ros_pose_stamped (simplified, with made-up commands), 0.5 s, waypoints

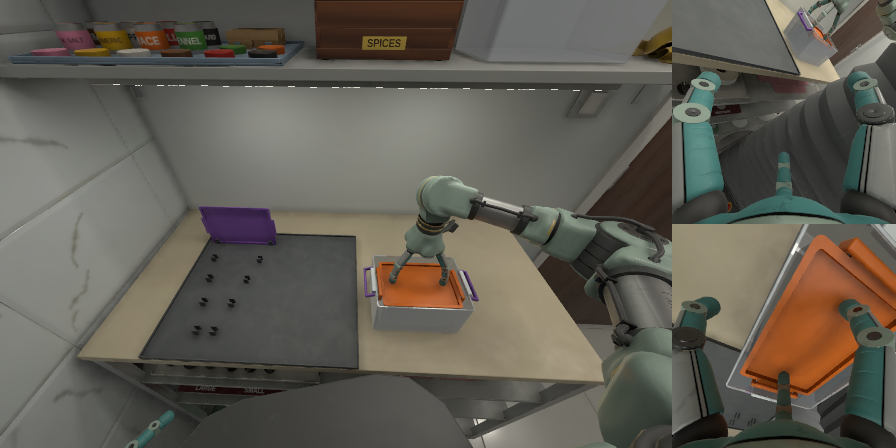R 475 -291 113, -1 1 -100, -98 20 1, 136, tips 0 -81 144, 64 37 148, -63 36 148. L 181 218 112, 52 -79 -32, -9 -43 90, 142, tips 0 82 147, 71 -41 147, -71 -41 147. Base. Camera 104 -13 641, 74 -12 -67, -17 -99 0
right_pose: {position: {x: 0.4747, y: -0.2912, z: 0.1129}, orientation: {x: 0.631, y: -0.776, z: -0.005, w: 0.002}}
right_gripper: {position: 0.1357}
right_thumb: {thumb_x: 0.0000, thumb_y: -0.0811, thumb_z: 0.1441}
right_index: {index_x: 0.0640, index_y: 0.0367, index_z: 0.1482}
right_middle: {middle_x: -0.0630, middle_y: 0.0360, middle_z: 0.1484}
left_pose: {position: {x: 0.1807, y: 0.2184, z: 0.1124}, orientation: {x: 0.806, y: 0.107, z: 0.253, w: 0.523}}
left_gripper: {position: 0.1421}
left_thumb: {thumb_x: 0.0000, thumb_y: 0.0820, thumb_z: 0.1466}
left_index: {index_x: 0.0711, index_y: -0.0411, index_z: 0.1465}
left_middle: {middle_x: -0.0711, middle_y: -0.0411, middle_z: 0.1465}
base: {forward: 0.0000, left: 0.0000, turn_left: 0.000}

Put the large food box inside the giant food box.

right_pose: {position: {x: 0.4761, y: -0.2924, z: 0.1067}, orientation: {x: 0.631, y: -0.776, z: -0.002, w: 0.002}}
right_gripper: {position: 0.1421}
right_thumb: {thumb_x: 0.0000, thumb_y: -0.0870, thumb_z: 0.1442}
right_index: {index_x: 0.0810, index_y: 0.0470, index_z: 0.1403}
right_middle: {middle_x: -0.0858, middle_y: 0.0494, middle_z: 0.1370}
left_pose: {position: {x: 0.1825, y: 0.2179, z: 0.1121}, orientation: {x: 0.807, y: 0.107, z: 0.253, w: 0.523}}
base: {forward: 0.0000, left: -0.0001, turn_left: 0.000}
